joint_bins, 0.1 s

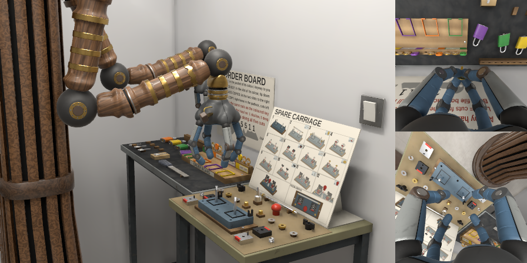R joints 13 -19 -1 130 0 -111 -97, 374 -304 184, 0 0 -100, 10 100 0, 78, tips 0 -49 179, 49 0 179, 0 48 179, -48 0 179. L joints 2 16 0 92 0 -103 -48, 677 264 182, 8 0 -100, -70 71 -5, 2, tips 0 11 177, 11 1 177, -1 -11 178, -12 0 177. Torso joints 679. Base. Camera -354 -1538 598, 46 86 -23, 88 -47 0

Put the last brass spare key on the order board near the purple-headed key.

128 128 128 128 128 128 128 102 128 128 128 128 128 128 128 128 128 128 128 128 122 128 125 128 128 127 137 0 128 128 128 128 128 128 128 128 128 128 128 128 128 128 128 128
